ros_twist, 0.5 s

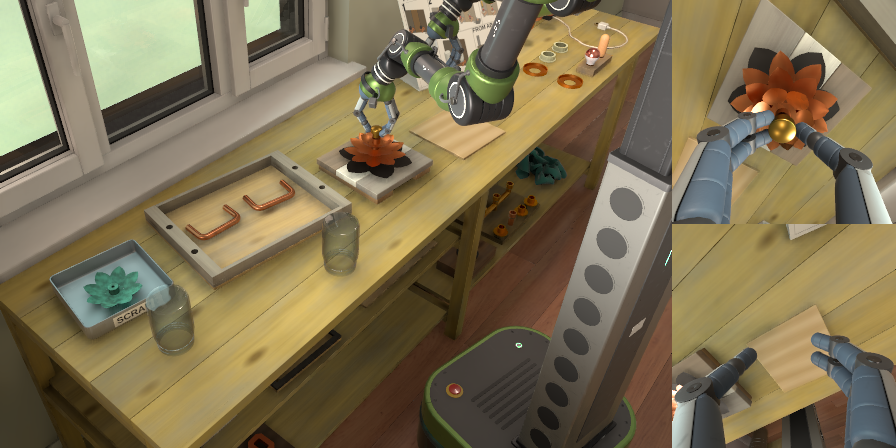R 675 -211 169, 0 0 -100, -31 -95 0, 59, tips 0 -39 145, 12 38 147, -12 37 147. L 569 109 132, -2 -1 -100, 81 59 -2, 22, tips 0 20 145, 12 -19 147, -12 -19 146. Base. Camera -541 1098 1059, 60 -47 -64, -61 -79 1

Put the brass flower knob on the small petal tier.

right_twist: {linear: {x: 0.000, y: 0.001, z: 0.000}, angular: {x: 0.00, y: 0.00, z: 0.00}}
right_gripper: {position: 0.060}
right_thumb: {thumb_x: 0.000, thumb_y: 0.000, thumb_z: 0.000}
right_index: {index_x: 0.000, index_y: 0.000, index_z: 0.000}
right_middle: {middle_x: 0.000, middle_y: 0.000, middle_z: 0.000}
left_twist: {linear: {x: 0.000, y: -0.001, z: 0.001}, angular: {x: 0.01, y: -0.01, z: -0.29}}
left_gripper: {position: 0.028}
left_thumb: {thumb_x: 0.000, thumb_y: 0.021, thumb_z: 0.004}
left_index: {index_x: 0.000, index_y: -0.017, index_z: 0.003}
left_middle: {middle_x: 0.000, middle_y: -0.015, middle_z: 0.002}
cmd_vel: {linear: {x: 0.000, y: 0.000}, angular: {z: 0.000}}
